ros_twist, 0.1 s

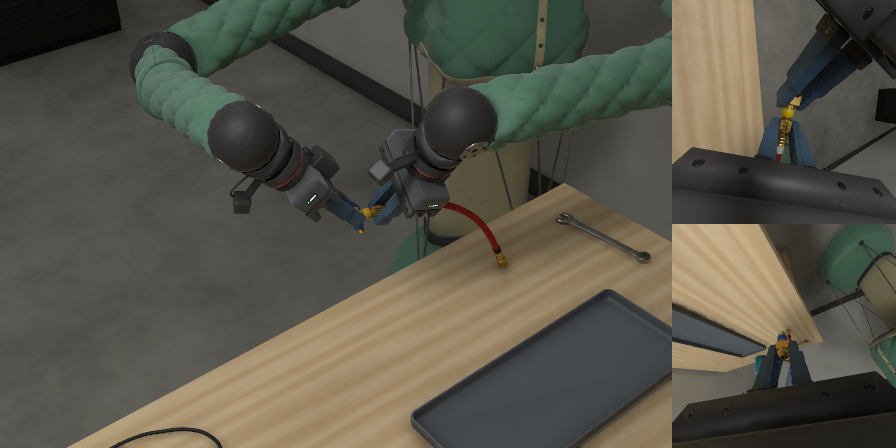R 805 -375 993, -18 63 -75, -96 -28 0, 15. L 793 -334 987, -33 -45 -83, -85 -25 47, 15. Camera 1721 -398 1663, -80 0 -60, 4 100 -5

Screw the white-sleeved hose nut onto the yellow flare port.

right_twist: {linear: {x: 0.000, y: 0.000, z: 0.000}, angular: {x: 0.00, y: 0.00, z: 0.00}}
right_gripper: {position: 0.000}
left_twist: {linear: {x: 0.004, y: 0.012, z: 0.002}, angular: {x: 0.38, y: -1.30, z: -0.09}}
left_gripper: {position: 0.000}
